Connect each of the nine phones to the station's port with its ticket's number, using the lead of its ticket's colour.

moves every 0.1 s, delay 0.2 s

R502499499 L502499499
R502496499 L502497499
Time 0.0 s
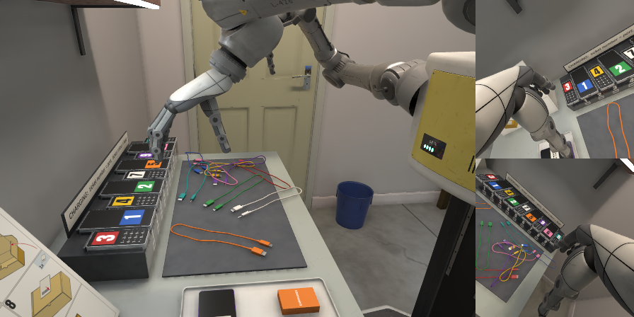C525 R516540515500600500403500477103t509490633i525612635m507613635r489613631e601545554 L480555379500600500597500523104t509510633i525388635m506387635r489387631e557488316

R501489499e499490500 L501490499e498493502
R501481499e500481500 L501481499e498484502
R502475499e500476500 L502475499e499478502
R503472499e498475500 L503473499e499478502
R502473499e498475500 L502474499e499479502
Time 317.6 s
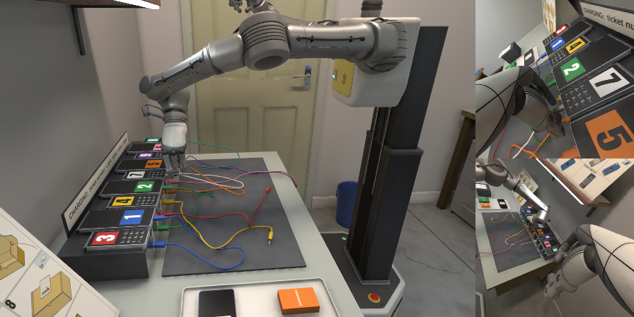C525 R506493571513598488429500430012t516531622i518571624m507547580r489544571e538498657 L454601443498600500484500599007t517466622i518432624m507453580r489457571e517511431

L541482501500522500500
L541490501500530499500
L541496501500534499500
L541498501500535499500
L542500501500536499500
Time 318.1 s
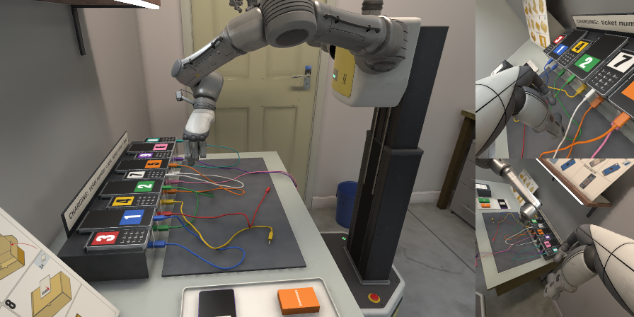C525 R506493571513598488429500430012t516531622i518571624m507547580r489544571e538498657 L472592444498600500520500598007t517466622i518432624m507453580r489457571e527498417

L542499501500536499500
L543499501500536499500
L543500502500535499500e536490473
L541501502500535499500e537492476
L540503501500535500500e542495474
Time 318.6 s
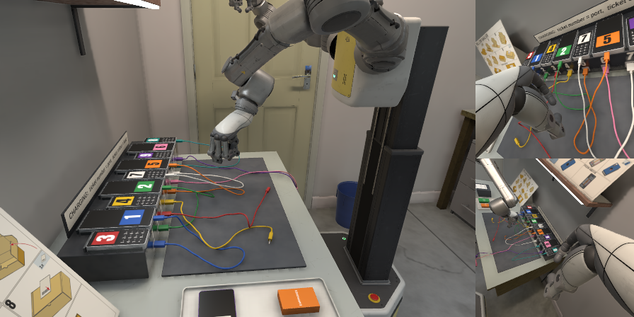C525 R506493571513598488429500430012t516531622i518571624m507547580r489544571e538498657 L494592445499600501577500564007t517466622i518432624m507453580r489457571e545491400

L537508501500535500500
L534513501500535499500
L529521501501536499500
L525529500501535499500e524514485
L520529499501531500500e518519488
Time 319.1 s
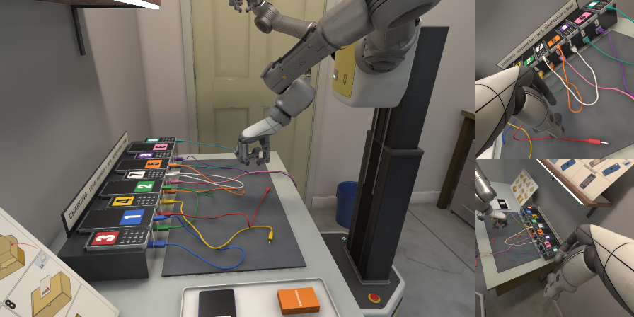C525 R506493571513598488429500430012t516531622i518571624m507547580r489544571e538499657 L513596446500600500600500503007t517466622i518432624m507453580r489457571e566489388

L516524499501525500500e511516492
L509515500500515500500e503509496
L503506500
L501501500501501500500
hold
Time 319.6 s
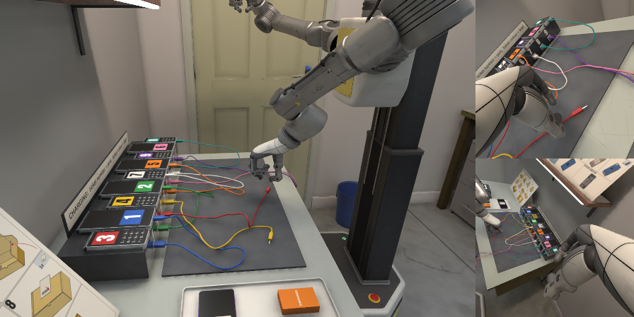C525 R506493571513598488429500430012t516531622i518571624m507547580r489544571e538498657 L521608446500600500592500460007t517466622i518432624m507453580r489457571e575496382

hold
hold
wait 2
L499500501
hold
hold
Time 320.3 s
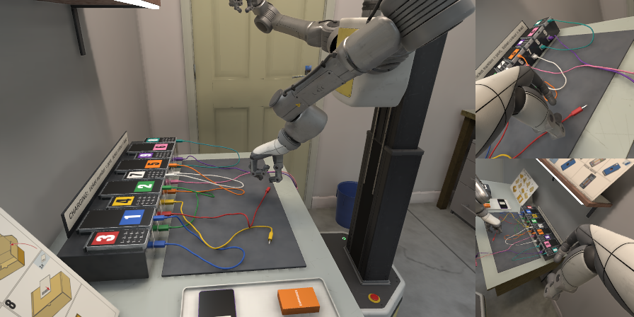C525 R506493571513598488429500430012t516531622i518571624m507547580r489544571e538498657 L521608446500600501592500460007t517466622i518432624m507453580r489457571e575496382

hold
L504507506501500501500
L507515510502500502500e496521497
L508520511503500502500e498529496
L507522510503500502500e497530497
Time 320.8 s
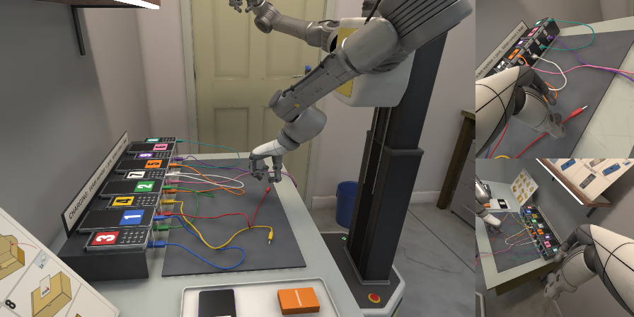C525 R506493571513598488429500430012t516531622i518571624m507547580r489544571e538498657 L521609447500600501592501460007t517466622i518432624m507453580r489457571e574497382

L504519506e497525498
L502514503
L501507501
hold
hold
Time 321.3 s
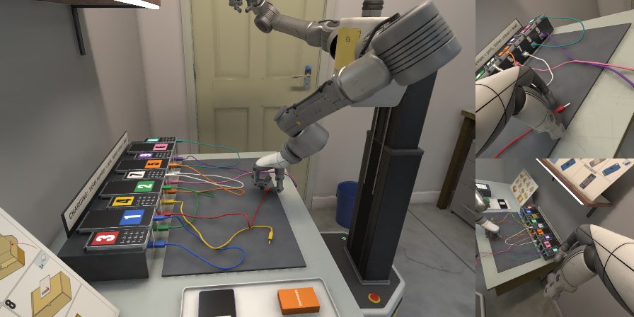C525 R506493571513598488429500430012t516531622i518571624m507547580r489544571e538498657 L523620451498600505591504460007t517466622i518432624m507453580r489457571e573510380

hold
hold
Lt500497500i500503500
Lt501495500i501505500
hold
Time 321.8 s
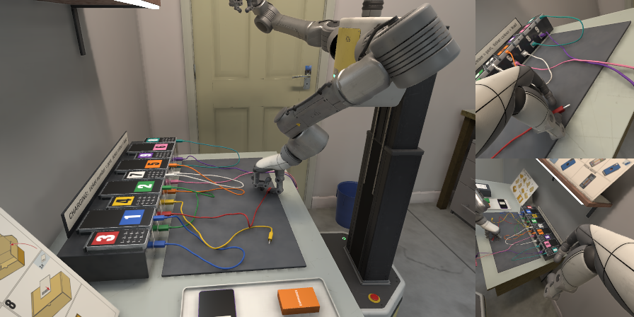C525 R506493571513598488429500430012t516531622i518571624m507547580r489544571e538498657 L523620451498600505591504460008t517466622i518432624m507453580r489457571e573511380

Lt501495500i501505500e502504499
Lt500501500i500505500
L501500500t500501500i500505500
Lt501492497i501506496m500500499r500500499
Lt502481493i503513492m500500497r500500497
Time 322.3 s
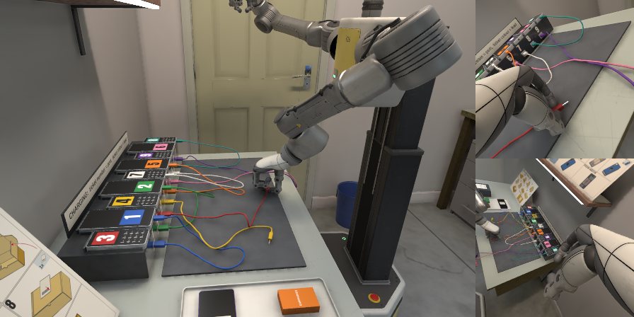C525 R506493571513598488429500430012t516531622i518571624m507547580r489544571e538498657 L523620451498600505591504460000t518461622i519438624m507453580r489457571e574511380

Lt503474488i504519487m500500496
Lt502477489r500500497
Lt503477489i503520488m500500497r500500497
Lt502477489m500500497r500500497
L501500500t503476489m500500497r500500497
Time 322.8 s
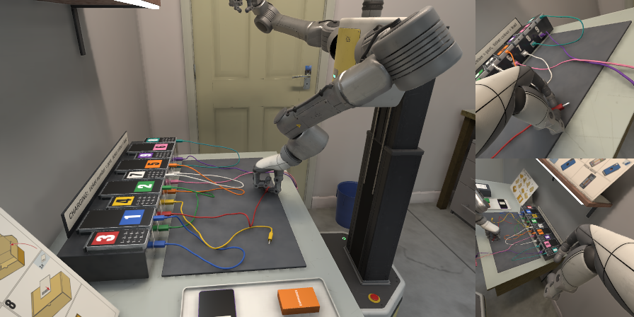C525 R506493571513598488429500430012t516531622i518571624m507547580r489544571e538498657 L523620451498600505591504460000t518459622i520440622m507453576r489457568e574511380

Lt503476489m500500497r500499497
L501498500t502477489m500500497r500499497
L501494500t502477489m500500497r500499497e504501499
L501490501t502477488m500500497r500499498e507497497
L501485501t502477488m500499498e508495498
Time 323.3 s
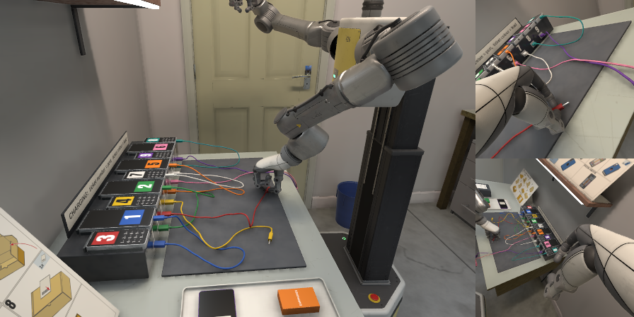C525 R506493571513598488429500430012t516531622i518571624m507547580r489544571e538498657 L523620451497600505591504460000t518459622i519440623m507453572r489456563e574511380

L501485501t502476488m500499498r500498499e507496499
Lt502477488m500498499e504499499
Lt502477488m500499499
Lt502477488
Lt502476488
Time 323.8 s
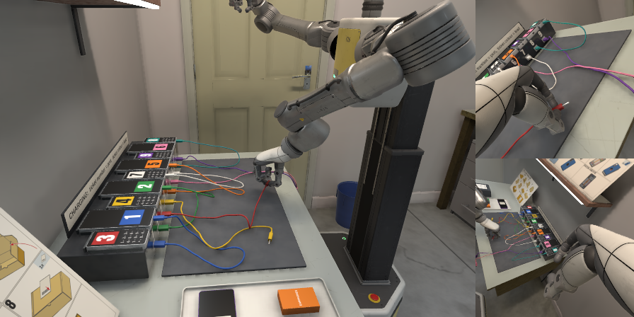C525 R506493571513598488429500430012t516531622i518571624m507547580r489544571e538498657 L523615451497600504591504460000t518459622i519440623m507452568r489453560e578509379

L501499500t502476488
Lt502476488
Lt502477488i504520488
Lt502477488
Lt502476488
